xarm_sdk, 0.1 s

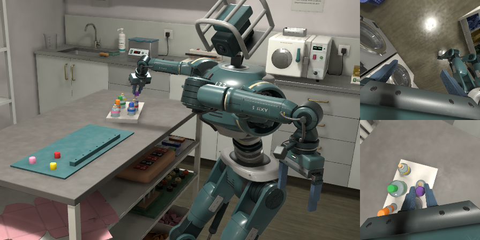R 148 -824 110, 4 -50 -86, -100 -8 0, 23. L 163 571 203, 0 0 -100, 0 -100 0, 110. Base. Camera 816 1320 706, -38 -87 -32, -92 39 4
right.set_servo_cartesian([148.2, -823.9, 110.5, 179.8, -30.4, -85.5])
right.set_gripper_position(176)
left.set_servo_cartesian([163.5, 571.3, 203.0, 180.0, 0.0, 0.0])
left.set_gripper_position(850)
base.move(0.0, 0.0, 0.0)

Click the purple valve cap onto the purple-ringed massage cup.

right.set_servo_cartesian([149.5, -839.7, 107.5, 179.8, -30.4, -85.5])
right.set_gripper_position(0)
left.set_servo_cartesian([163.7, 571.1, 203.2, 180.0, 0.0, 0.0])
base.move(-0.1, -0.1, 0.0)
